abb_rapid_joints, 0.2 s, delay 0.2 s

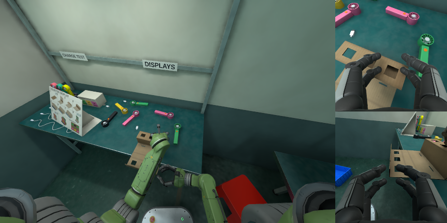R joints -1 -50 44 82 100 -83 9, 321 35 37, 26 92 -30, 96 -25 9, 20, tips 19 -18 147, 18 18 146, -18 18 147, -18 -18 147. L joints -29 -2 10 109 7 -97 150, 545 46 99, 68 6 -74, 9 -100 0, 45, tips 18 30 147, 18 -31 147, -18 -30 146, -18 31 146. Torso joints 716. Base. Camera 107 -1 767, 71 -1 -70, -2 -100 0
T_ROB_R: MoveAbsJ [-0.7,-49.5,43.6,81.6,100.2,-83.1,9.4], vmax, fine, tool0;
T_ROB_R: g_MoveTo 20.2;
T_ROB_R: Set_thumb [18.8,-18.0,146.6];
T_ROB_R: Set_index [18.4,18.2,146.5];
T_ROB_R: Set_middle [-18.4,18.4,146.8];
T_ROB_R: Set_ring [-18.4,-18.1,146.6];
T_ROB_L: MoveAbsJ [-29.2,-1.5,9.8,109.3,6.9,-97.5,150.4], vmax, fine, tool0;
T_ROB_L: g_MoveTo 44.6;
T_ROB_L: Set_thumb [18.4,30.1,146.7];
T_ROB_L: Set_index [18.4,-30.5,146.7];
T_ROB_L: Set_middle [-18.4,-30.4,146.4];
T_ROB_L: Set_ring [-18.4,30.5,146.4];
Set_torso [716.4];
Set_base [0.0,0.0,0.0];

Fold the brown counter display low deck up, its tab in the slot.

T_ROB_R: MoveAbsJ [0.0,-43.2,34.0,82.6,102.7,-79.8,-34.3], vmax, fine, tool0;
T_ROB_R: g_MoveTo 20.0;
T_ROB_R: Set_thumb [18.8,-17.9,146.5];
T_ROB_R: Set_index [18.4,18.6,146.5];
T_ROB_R: Set_middle [-18.4,18.9,146.5];
T_ROB_R: Set_ring [-18.4,-18.3,146.6];
T_ROB_L: MoveAbsJ [-29.1,-1.5,8.5,107.8,6.1,-95.3,150.3], vmax, fine, tool0;
T_ROB_L: g_MoveTo 44.7;
T_ROB_L: Set_thumb [18.4,30.3,146.9];
T_ROB_L: Set_index [18.4,-30.4,147.0];
T_ROB_L: Set_middle [-18.4,-34.2,148.6];
T_ROB_L: Set_ring [-18.4,45.7,149.4];
Set_torso [715.2];
Set_base [-0.1,0.0,0.0];
